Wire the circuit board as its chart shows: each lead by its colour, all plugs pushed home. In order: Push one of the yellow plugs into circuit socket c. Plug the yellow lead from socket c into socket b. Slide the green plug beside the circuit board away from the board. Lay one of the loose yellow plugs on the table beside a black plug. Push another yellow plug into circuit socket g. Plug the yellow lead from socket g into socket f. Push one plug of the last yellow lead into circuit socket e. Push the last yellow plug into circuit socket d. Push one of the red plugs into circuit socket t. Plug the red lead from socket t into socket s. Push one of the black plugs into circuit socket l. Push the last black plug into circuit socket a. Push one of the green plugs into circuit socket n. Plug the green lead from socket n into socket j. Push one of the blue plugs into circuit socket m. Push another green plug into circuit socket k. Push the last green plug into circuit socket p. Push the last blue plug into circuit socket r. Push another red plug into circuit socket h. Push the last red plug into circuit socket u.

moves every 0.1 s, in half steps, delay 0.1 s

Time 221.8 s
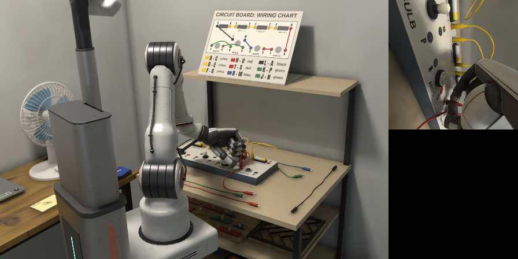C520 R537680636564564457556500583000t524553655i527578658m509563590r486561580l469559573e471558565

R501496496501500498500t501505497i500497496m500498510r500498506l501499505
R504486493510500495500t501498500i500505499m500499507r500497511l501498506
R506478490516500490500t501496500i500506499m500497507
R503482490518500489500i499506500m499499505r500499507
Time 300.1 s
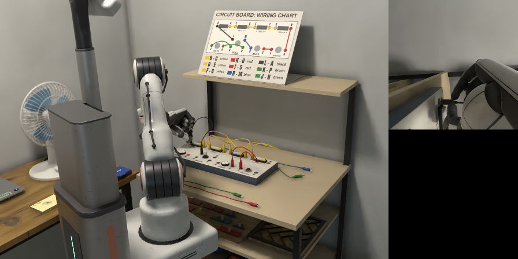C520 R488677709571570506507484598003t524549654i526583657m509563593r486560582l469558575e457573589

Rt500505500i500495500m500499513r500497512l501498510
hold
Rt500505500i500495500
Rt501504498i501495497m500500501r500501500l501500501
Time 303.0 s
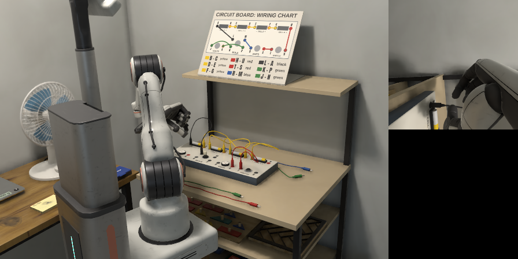C520 R483669709572570506507484598007t523546655i525587657m509562597r486557586l469557579e455570585

Rm500499505r500500503l501500502
R500496497502500501500m500500503r500500503l501500502
R486482498503504505500r500500503l501500502
R467466498506508508500m500501502r500500503l500499502
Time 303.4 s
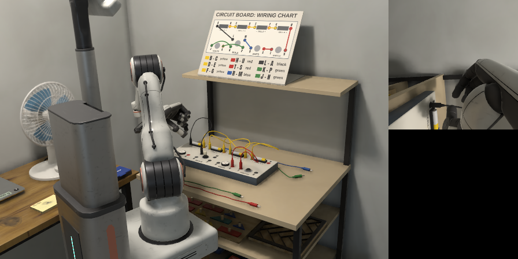C520 R483669709571570506508484598008t524546655i525588657m509561604r486557591l469557582e455570585

R450446499510514513500r500500503
R447434494513520519500
R460422482514526523500l501499501
R481420470516532524500
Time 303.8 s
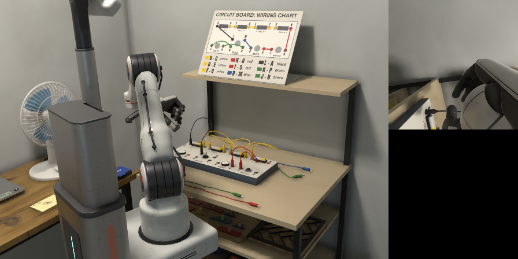C520 R471655707561579504524476594008t524546655i525588657m509562606r486557594l469556584e453567580

R508424460516536524500
R530436452516538524500
R548446447516540521500
R560454443516540519500
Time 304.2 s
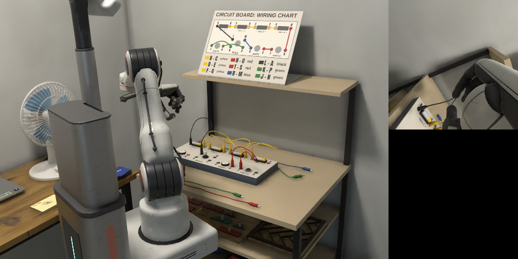C520 R475641697546589501553472580008t524546655i525588657m509562606r486557594l470555585e456561572

R566462441516542519500
R572472441514542517500
R578482440515544516500
R580486437517544514500
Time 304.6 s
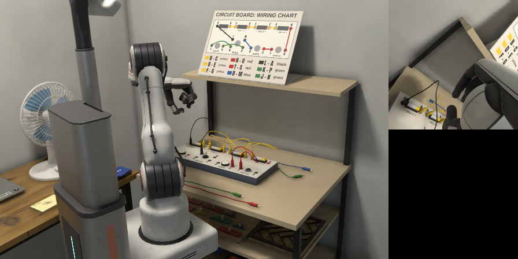C520 R489636685533594500578472555008t524546655i525588657m509562606r486557594l470555585e461557563

R582490436517544514500
R580494437516542512500
R582496439516542509500
R584496435518544507500
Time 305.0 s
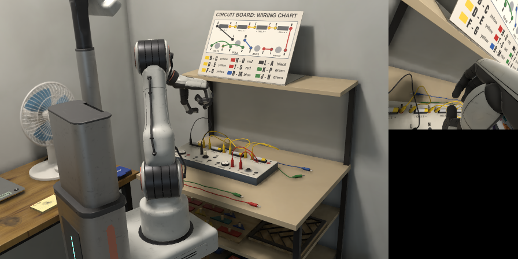C520 R506634672524597505594476524008t524546655i525588657m509562606r486557594l470555585e465554555

R584498433519544506500
R581500433519544506500
R583502431520544504500
R584502433520544501500
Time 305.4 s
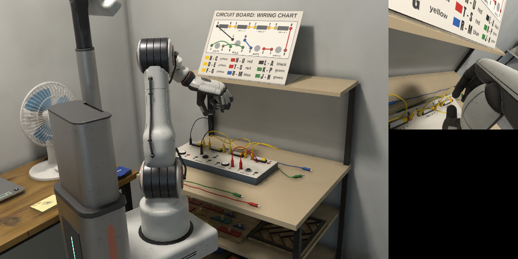C520 R521634660521597513598480494008t524546655i525588657m509562606r486557594l470555585e468553549

R583502431518544500500
R581504430518546500500
R580508429518544497500
R581510427518544497500
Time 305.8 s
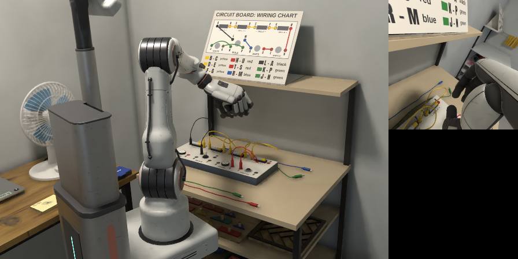C520 R539635646524595521590486460008t524546655i525588657m509562606r486557594l470555585e470552544

R577516429518546497500
R577522429517546496500
R574534432514546493500
R569546435512544495500
